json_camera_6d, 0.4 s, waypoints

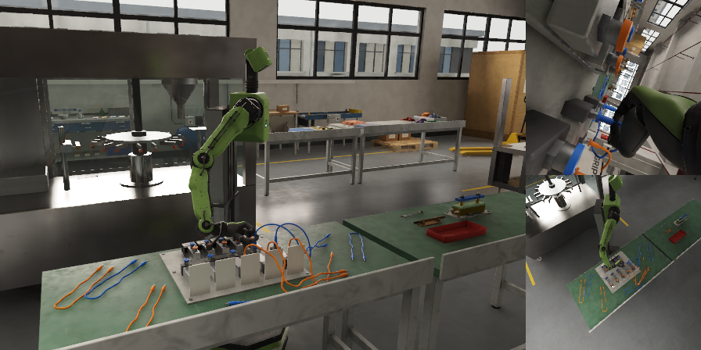R -22 270 1730, 87 36 -34, 45 -26 86, 0, tips 16 40 106, 19 55 108, 7 44 63, -10 42 56. Base. Camera 1629, 1 -97 -24
{"arm": {"position": [-0.022, 0.270, 1.730], "rotation": [-0.225, 0.896, 0.384, 0.446, -0.255, 0.858], "gripper": 0.000, "thumb": [0.016, 0.040, 0.106], "index": [0.019, 0.055, 0.108], "middle": [0.007, 0.044, 0.063], "ring": [-0.010, 0.042, 0.056]}, "base": [0.000, 0.000, 0.000]}

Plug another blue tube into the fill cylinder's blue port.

{"arm": {"position": [-0.023, 0.270, 1.729], "rotation": [-0.227, 0.896, 0.382, 0.445, -0.253, 0.859], "gripper": 0.002, "thumb": [0.017, 0.029, 0.108], "index": [0.018, 0.064, 0.108], "middle": [0.007, 0.044, 0.070], "ring": [-0.010, 0.040, 0.063]}, "base": [0.000, 0.000, 0.001]}
